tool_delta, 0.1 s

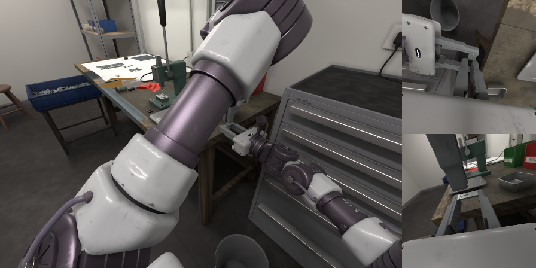R 87 349 540, -60 0 80, 80 0 60, 36. L 93 324 524, -1 100 0, -61 0 79, 7. Camera 441, 0 58 81, 100 0 0

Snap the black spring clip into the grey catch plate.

R500500500500500500466 L500500500500500500493
